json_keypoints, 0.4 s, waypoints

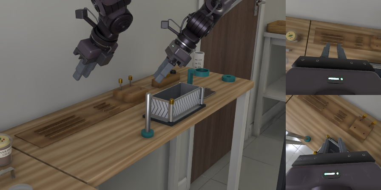R 366 47 130, 44 38 -81, 66 -75 0, 31. L 444 307 184, 57 3 -82, 5 -100 0, 24. Base. Camera -309 1037 503, 56 -75 -34, -80 -60 2
{"right": {"points": [312.5, 1.2, 226.9, 349.3, 66.4, 129.8, 382.5, 28.3, 129.9]}, "left": {"points": [375.7, 303.1, 282.0, 445.3, 284.6, 183.5, 443.3, 328.8, 183.7]}, "base": [0.0, 0.0, 0.000]}

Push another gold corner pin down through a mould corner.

{"right": {"points": [445.6, -52.9, 219.2, 497.3, -1.2, 120.8, 518.6, -47.0, 120.9]}, "left": {"points": [375.6, 303.6, 282.0, 445.1, 285.0, 183.5, 443.1, 329.3, 183.7]}, "base": [-0.1, 0.1, 0.000]}
